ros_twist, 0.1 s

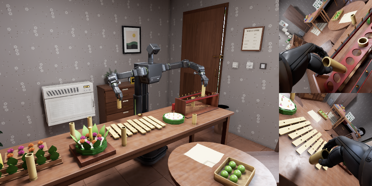R 212 -657 1019, 0 -1 -100, 98 -18 0, 30, tips 13 19 104, 20 60 105, 5 62 105, -8 34 48, -18 34 43. L 628 237 1055, 0 0 -100, -88 48 0, 30, tips 13 -17 104, 19 -59 105, 5 -60 105, -8 -36 47, -18 -35 43. Base. Camera 1429 -1693 1488, -66 71 -25, 74 68 -1

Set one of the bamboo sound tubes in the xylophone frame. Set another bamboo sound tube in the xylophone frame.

right_twist: {linear: {x: 0.118, y: 0.208, z: 0.017}, angular: {x: 0.01, y: 0.01, z: 0.24}}
right_gripper: {position: 0.015}
right_thumb: {thumb_x: 0.005, thumb_y: 0.031, thumb_z: -0.015}
right_index: {index_x: -0.003, index_y: -0.015, index_z: -0.006}
right_middle: {middle_x: 0.000, middle_y: -0.015, middle_z: -0.006}
right_ring: {ring_x: 0.000, ring_y: 0.000, ring_z: 0.000}
right_little: {little_x: -0.004, little_y: 0.013, little_z: -0.010}
left_twist: {linear: {x: 0.000, y: 0.000, z: 0.000}, angular: {x: 0.00, y: 0.00, z: 0.00}}
left_gripper: {position: 0.015}
left_thumb: {thumb_x: 0.000, thumb_y: 0.000, thumb_z: 0.000}
left_index: {index_x: 0.000, index_y: 0.000, index_z: 0.000}
left_middle: {middle_x: 0.000, middle_y: 0.000, middle_z: 0.000}
left_ring: {ring_x: 0.000, ring_y: 0.000, ring_z: 0.000}
left_little: {little_x: 0.000, little_y: 0.000, little_z: 0.000}
cmd_vel: {linear: {x: 0.000, y: 0.000}, angular: {z: 0.00}}
